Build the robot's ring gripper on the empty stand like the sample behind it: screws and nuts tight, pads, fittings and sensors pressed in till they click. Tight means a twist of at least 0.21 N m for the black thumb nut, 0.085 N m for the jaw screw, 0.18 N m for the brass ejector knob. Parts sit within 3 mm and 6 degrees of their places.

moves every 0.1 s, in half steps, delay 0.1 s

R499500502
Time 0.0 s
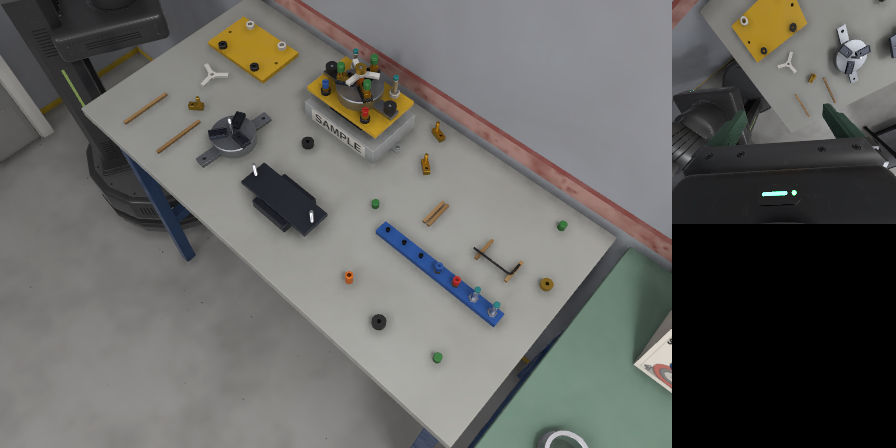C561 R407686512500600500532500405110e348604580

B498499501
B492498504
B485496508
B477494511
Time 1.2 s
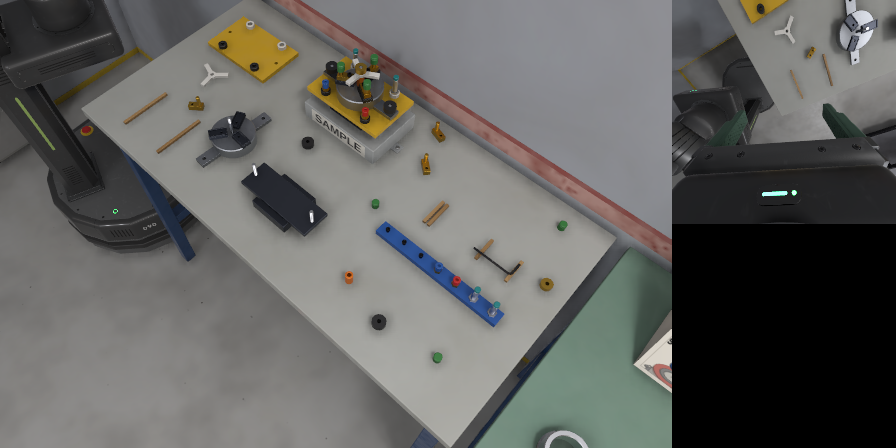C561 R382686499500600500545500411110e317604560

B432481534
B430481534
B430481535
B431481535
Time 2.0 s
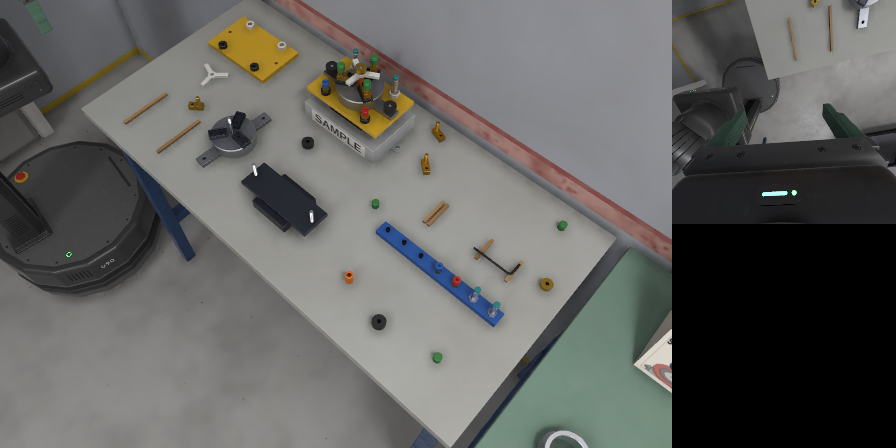C561 R349686473500600500562500421110e273604520

B446486527
B452487524
B458488521
B464491518
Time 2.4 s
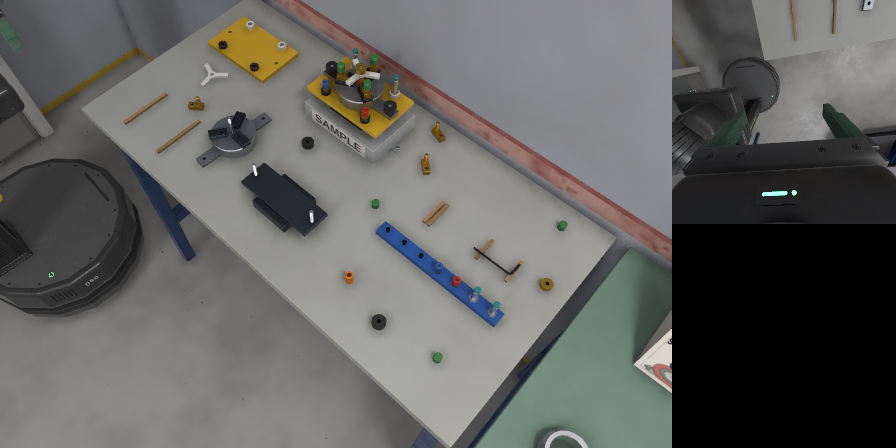C561 R338686462500600500568500426110e258604501

B471493514
B479495510
B487496507
B494498503
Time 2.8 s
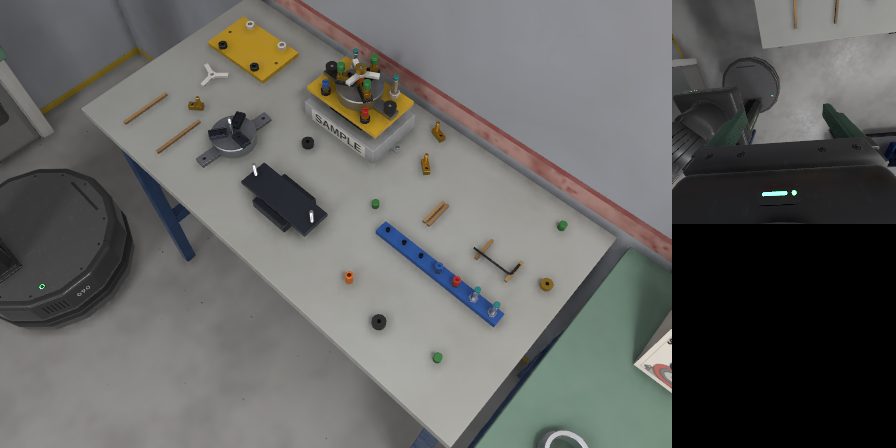C561 R333686455500600500571500429110e251604491

B499498501
B501494500
B501488500
B501482500
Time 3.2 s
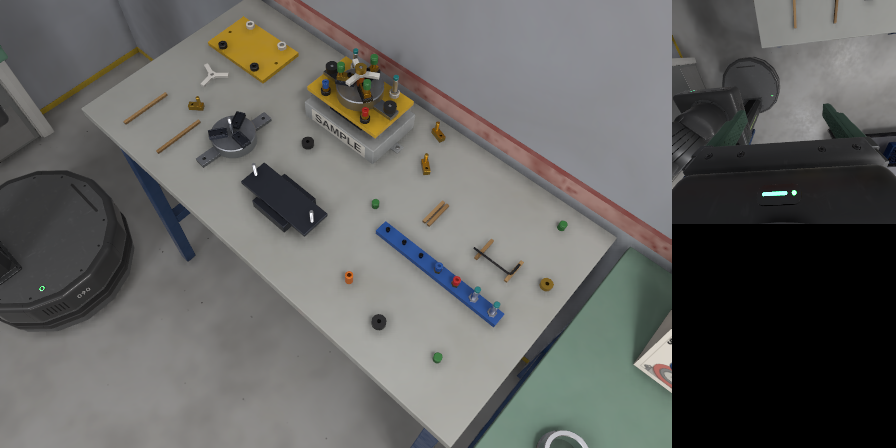C561 R334686455500600500571500429110e251604489

B501477500
B501473500
B501468500
B502463500
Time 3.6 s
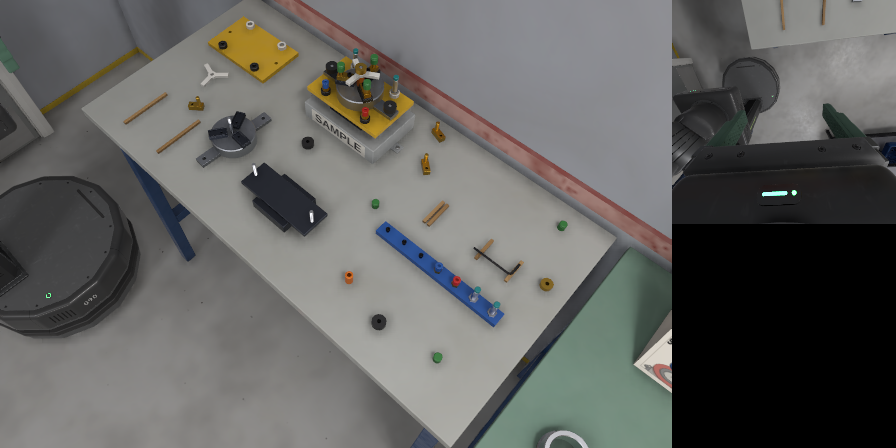C561 R341686448500600500571500429110e257604483

B502458500
B502454500
B502450500
B503447500
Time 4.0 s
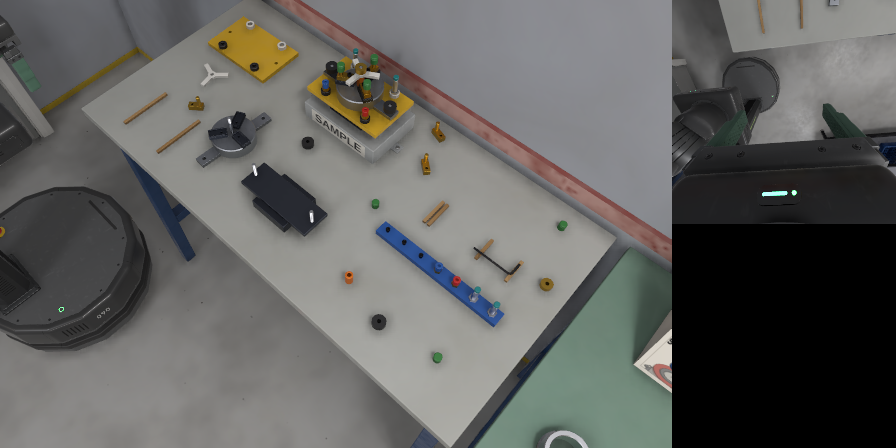C561 R355686435500600500571500429110e270604471

B503443501
B503440501
B503436500
B504433500
